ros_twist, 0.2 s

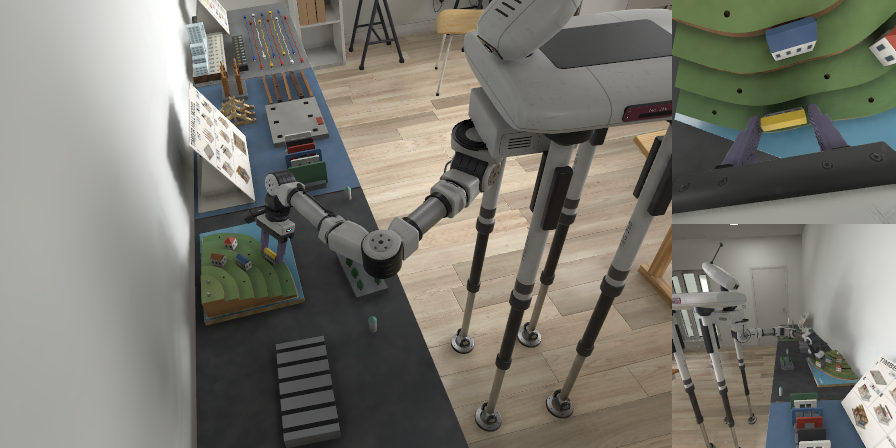R 805 -8 53, 26 22 -94, 63 -78 -1, 59. Base. Camera 637 1021 1084, -2 -74 -68, -99 10 -8

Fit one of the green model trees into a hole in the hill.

twist: {linear: {x: -0.028, y: -0.002, z: 0.117}, angular: {x: 0.00, y: 0.00, z: 0.07}}
gripper: {position: 0.059}
cmd_vel: {linear: {x: 0.000, y: 0.000}, angular: {z: 0.00}}
